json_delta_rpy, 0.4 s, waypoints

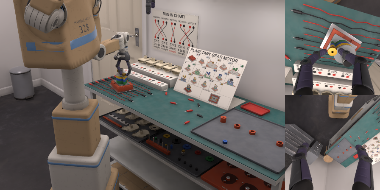R 385 -140 639, 0 0 -100, 0 100 0, 126, tips 0 -74 146, 0 74 147. L 131 566 120, 0 0 -100, -91 42 0, 31, tips 0 24 146, 0 -24 147. Base. Camera 520 -1330 809, -13 91 -40, 99 14 -1

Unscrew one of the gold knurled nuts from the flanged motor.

{"right": {"position": {"x": 0.3, "y": -0.5, "z": -0.1}, "rotation": {"roll": 0.1, "pitch": -0.1, "yaw": 0.0}}, "left": {"position": {"x": 0.1, "y": 0.6, "z": -1.3}, "rotation": {"roll": -0.1, "pitch": 0.1, "yaw": 2.6}, "grip": 0.10, "thumb": {"thumb_x": 0.0, "thumb_y": -9.4, "thumb_z": -1.9}, "index": {"index_x": 0.0, "index_y": 13.9, "index_z": -2.9}}, "base": {"forward": -0.5, "left": 0.1, "turn_left": 0.0}}
